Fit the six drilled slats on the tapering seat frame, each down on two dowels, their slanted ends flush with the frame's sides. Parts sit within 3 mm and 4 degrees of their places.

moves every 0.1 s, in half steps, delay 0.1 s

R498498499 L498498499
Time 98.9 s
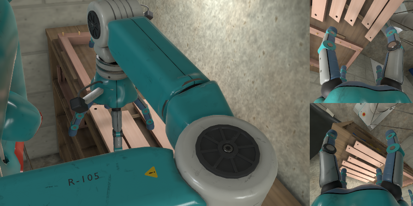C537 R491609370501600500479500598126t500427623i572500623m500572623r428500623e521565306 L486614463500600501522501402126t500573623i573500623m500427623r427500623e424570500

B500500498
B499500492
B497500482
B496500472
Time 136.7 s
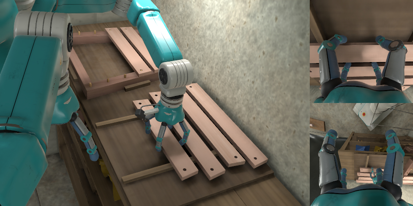C537 R467612360500600500529500596126t500427623i572500623m500572623r428500623e462572289 L524667429499600500406500534086t500550623i550500623m500451623r451500623e489589487

Lt500488500i488500500m500512500
Lt500499500i499500500m500501500r501500500
Lt500491499i487500498m500513498r513500498
L500494500t500482496i474500493m500527493r527500493
L500478500t500474493i465500488m500535488r535500488
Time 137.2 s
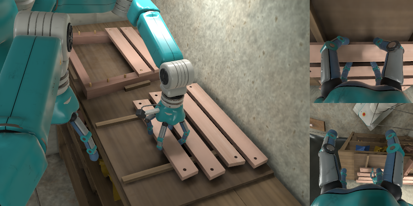C537 R467612360500600500529500596126t500427623i572500623m500572623r428500623e462572289 L524667429499600500406499534073t500543623i543500623m500457623r457500623e489589487

L500458500i466500489m500534489r534500489
L498436499
L497424501
L499432502
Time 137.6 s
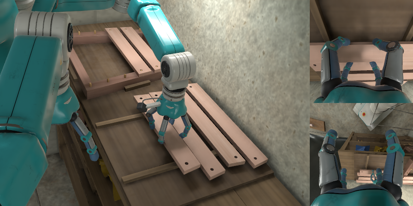C537 R467612360500600500529500596126t500427623i572500623m500572623r428500623e462572289 L524658429500600500406500534070t500542623i542500623m500458623r458500623e488583489

L498450499
L498472499
hold
hold
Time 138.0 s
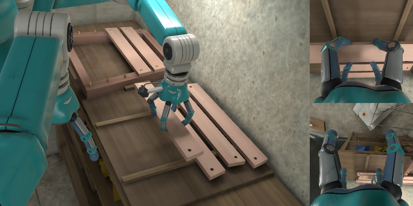C537 R467612360500600500529500596126t500427623i572500623m500572623r428500623e462572289 L524649429500600500406500534070t500542623i542500623m500458623r458500623e488580490

L498494521
L497494544
L495496576
L493496597
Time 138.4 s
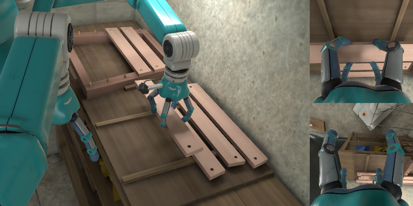C537 R467612360500600500529500596126t500427623i572500623m500572623r428500623e462572289 L524649435500600500406500534070t500542623i542500623m500458623r458500623e483578495

L494496614e443466553
L494496621e438460550
L493494625
L492496624
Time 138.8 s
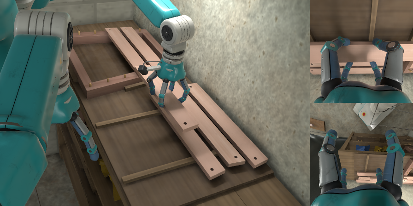C537 R466612360500600500529500596126t500427623i572500623m500572623r428500623e462572289 L524650460500600500406500534070t500542623i542500623m500458623r458500623e470571506

L495494624
L495494624
L493494623
L493496625
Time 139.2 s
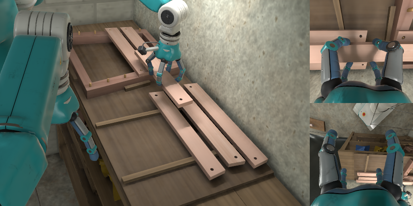C537 R466612360500600500529500596126t500427623i572500623m500572623r428500623e462572289 L523649488500600500406500534070t500542623i542500623m500458623r458500623e460565511

L495496624499500502500
L493494623
L493494623
L495494624
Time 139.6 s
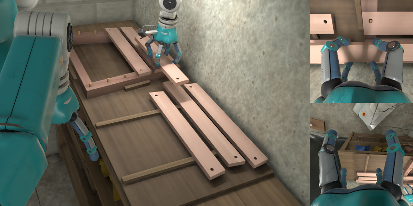C537 R467612360500600500529500596126t500427623i572500623m500572623r428500623e462572289 L522649515500600500406500534070t500542623i542500623m500458623r458500623e457565513

L496496622
L495496619
L496502608
L497506592
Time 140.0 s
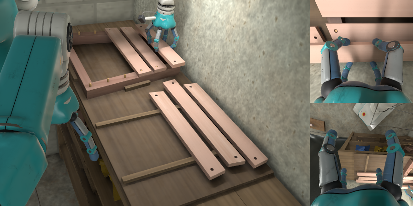C537 R466612360501600500529500596126t500427623i572500623m500572623r428500623e462572289 L522649541500600500406500534070t500542623i542500623m500458623r458500623e461573512

L496514567
L498520542
L498516521
hold
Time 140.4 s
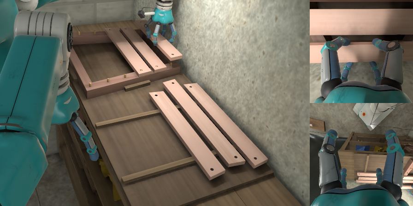C537 R467612360500600500529500596126t500427623i572500623m500572623r428500623e462572289 L521654554500600500406500534070t500542623i542500623m500459623r459500623e468584508

Li468501490r533501489
hold
L499496502
L499504502
